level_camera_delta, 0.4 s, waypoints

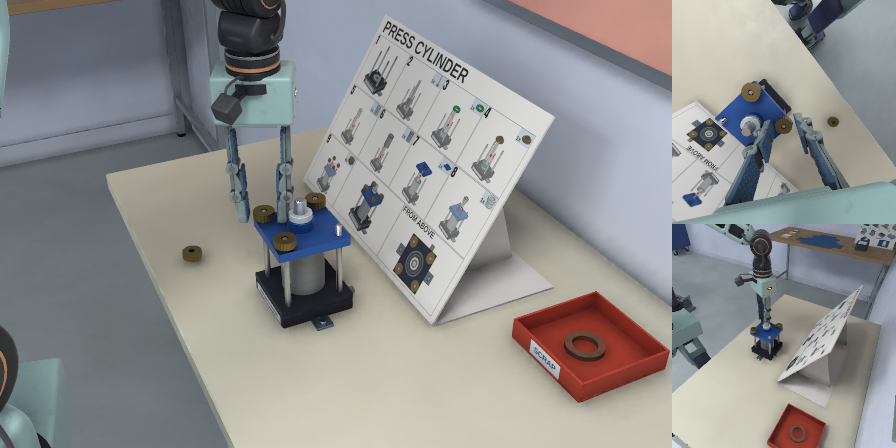R -100 535 893, 0 100 0, -100 0 3, 37. Base. Camera 1474, -1 54 84, 100 1 0

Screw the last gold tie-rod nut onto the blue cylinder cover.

R500474500500452500500 B500500500
